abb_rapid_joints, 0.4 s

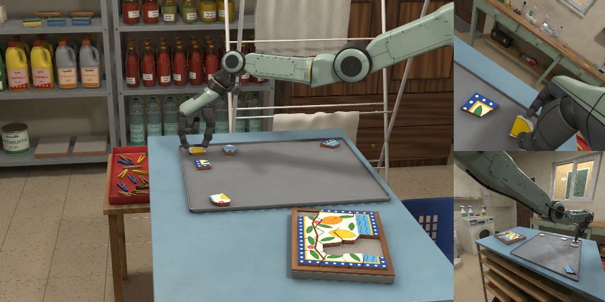R joints -6 55 35 23 -60 -32, 857 169 38, -4 7 -100, 84 54 1, 20, tips 19 29 149, 20 83 150, 8 53 89, -13 49 80. Torso joints 635. Base. Camera 53 1732 758, 38 -84 -39, -91 -41 1
MoveAbsJ [-5.7,55.3,35.2,23.0,-60.0,-31.8], vmax, fine, tool0;
g_MoveTo 19.8;
Set_thumb [19.4,29.0,148.6];
Set_index [19.8,83.3,150.2];
Set_middle [8.2,52.5,89.4];
Set_ring [-13.4,48.6,80.2];
Set_torso [634.7];
Set_base [0.0,0.0,0.0];

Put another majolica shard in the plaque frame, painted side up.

MoveAbsJ [-5.7,55.7,32.9,23.5,-58.1,-32.7], vmax, fine, tool0;
g_MoveTo 12.0;
Set_thumb [19.4,34.0,148.6];
Set_index [20.8,77.3,150.2];
Set_middle [7.4,52.7,89.4];
Set_ring [-13.4,48.6,80.5];
